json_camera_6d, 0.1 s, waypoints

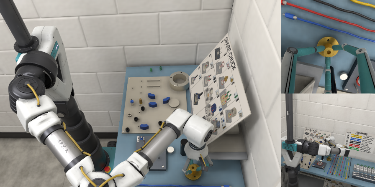R 217 308 1074, 9 65 76, -95 -17 26, 23, tips 0 -16 198, 16 9 199, -17 9 200. Base. Camera 1073, -9 -64 -76
{"arm": {"position": [0.217, 0.308, 1.074], "rotation": [-0.294, 0.744, -0.600, -0.951, -0.169, 0.257], "gripper": 0.023, "thumb": [0.000, -0.016, 0.198], "index": [0.016, 0.009, 0.199], "middle": [-0.017, 0.009, 0.200]}, "base": [0.000, 0.000, 0.000]}

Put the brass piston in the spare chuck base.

{"arm": {"position": [0.206, 0.294, 1.061], "rotation": [-0.293, 0.751, -0.592, -0.952, -0.169, 0.257], "gripper": 0.034, "thumb": [0.000, 0.013, 0.185], "index": [-0.025, -0.014, 0.177], "middle": [0.026, -0.015, 0.177]}, "base": [0.000, 0.000, 0.000]}
